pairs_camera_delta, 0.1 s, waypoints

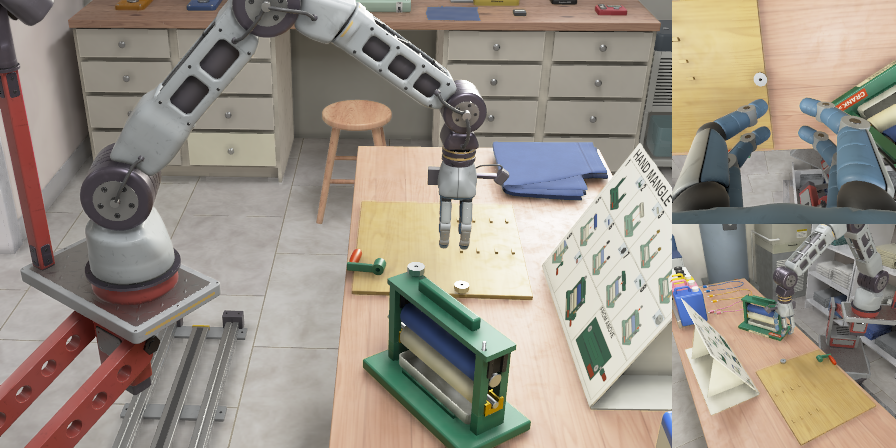R 219 20 1603, 1 88 47, -10 47 -88, 35, tips 18 -25 147, 18 26 147, -18 25 146, -18 -25 147. Base. Camera 947, -1 -88 -47

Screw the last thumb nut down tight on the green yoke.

position x=+7 y=+7 z=+20 rotation rx=+0.1 ry=-11.6 rz=-6.5 grip=+1 thumb thumb_x=+0 thumb_y=+0 thumb_z=+0 index index_x=+0 index_y=+1 index_z=-1 middle middle_x=+0 middle_y=+0 middle_z=+0 ring ring_x=+0 ring_y=+0 ring_z=+0 | base forward=+0 left=+0 turn_left=+0.0
